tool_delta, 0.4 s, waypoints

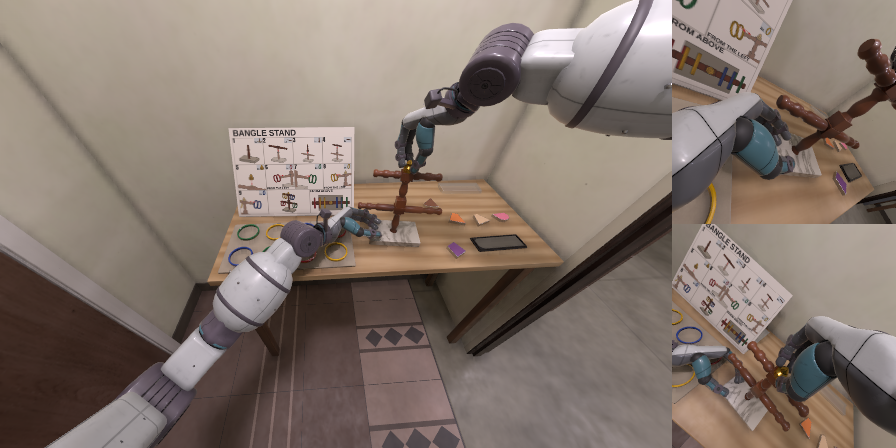R 192 288 521, 0 100 -1, -29 1 96, 15, tips 21 41 152, 34 78 154, 9 76 153. L 124 506 503, 94 33 -6, -2 -12 -99, 30, tips 22 -33 153, 34 -83 155, 9 -83 155. Base. Camera 554, 0 69 72, 100 0 0

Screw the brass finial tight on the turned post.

R501502500500499580485t503512496i498491497m500496499 L496499502500499499501t500500500i500500500m499497501 B500500500
